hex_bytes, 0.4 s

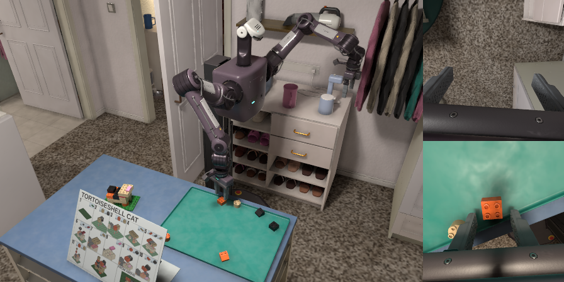R 16 1139 1214, 0 100 0, -67 0 74, 46. L 691 868 1688, 0 100 0, 57 0 82, 110. Base. Camera 2036, -2 57 82, 100 3 0

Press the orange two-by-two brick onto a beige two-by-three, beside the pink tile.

80E7F9801800800800948800800800800800800000800800800
